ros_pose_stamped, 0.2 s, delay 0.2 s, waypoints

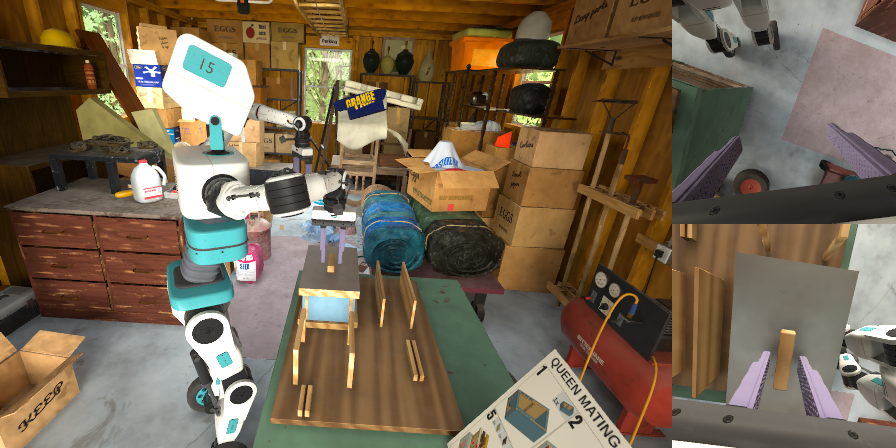R 344 -318 174, 0 0 -100, -88 47 0, 42. L 439 199 266, 0 0 -100, 0 100 0, 128. Base. Camera -101 -1201 689, 42 83 -37, 90 -44 5
right_pose: {position: {x: 0.3440, y: -0.3177, z: 0.1737}, orientation: {x: -0.517, y: 0.856, z: 0.001, w: 0.001}}
right_gripper: {position: 0.0416}
left_pose: {position: {x: 0.4392, y: 0.1992, z: 0.2664}, orientation: {x: 0.000, y: 1.000, z: 0.000, w: 0.000}}
left_gripper: {position: 0.1280}
base: {forward: 0.0000, left: 0.0000, turn_left: 0.000}

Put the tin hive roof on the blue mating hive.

right_pose: {position: {x: 0.3489, y: -0.3071, z: 0.2367}, orientation: {x: -0.516, y: 0.857, z: -0.002, w: 0.001}}
left_pose: {position: {x: 0.4387, y: 0.2002, z: 0.2659}, orientation: {x: 0.000, y: 1.000, z: 0.000, w: 0.000}}
